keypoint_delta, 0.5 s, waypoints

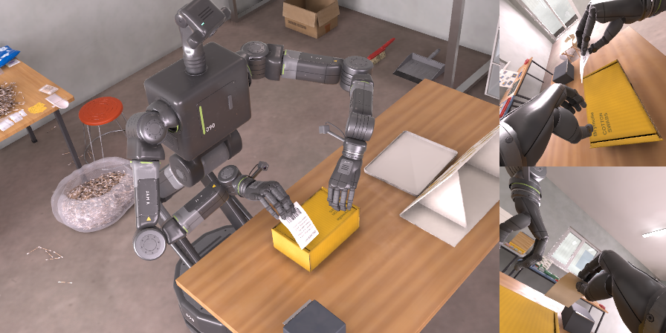R -23 1192 1135, 62 46 -63, 32 -89 -33, 0, tips 15 41 123, 22 51 125, 4 52 125, -12 46 121, -28 49 109. L 121 1232 1206, 0 100 0, 51 0 86, 36, tips 15 -22 124, 21 -73 125, 4 -73 125, -12 -73 122, -27 -75 109. Base. Camera 1381, -8 66 74, 99 11 0

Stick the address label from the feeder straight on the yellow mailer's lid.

R545538563500500501500500501t501513495i498490496m500495498r500500500l500500500 L502501502502500502498499495t500500500i499500501m500500500r500501500l500500500 B500500500
